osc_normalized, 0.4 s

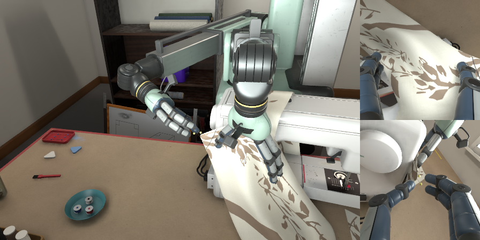R 182 546 224, -83 45 -34, 24 83 50, 17, tips 0 -18 146, 12 16 147, -12 16 147. L 43 601 193, -2 -22 -97, 87 -48 9, 126, tips 0 76 145, 12 -74 147, -12 -74 147. Camera 60 1096 573, 23 -84 -50, -97 -24 -4

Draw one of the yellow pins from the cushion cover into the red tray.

[-0.040, -0.054, -0.019, 0.000, 0.000, 0.000, 0.72, 0.000, 0.000, 0.000, 0.000, 0.000, 0.000, 0.000, 0.000, 0.000, 0.000, 0.000, 0.000, 0.000, 0.000, 0.000, -1.00, 0.000, 0.000, 0.000, 0.000, 0.000, 0.000, 0.000, 0.000, 0.000]
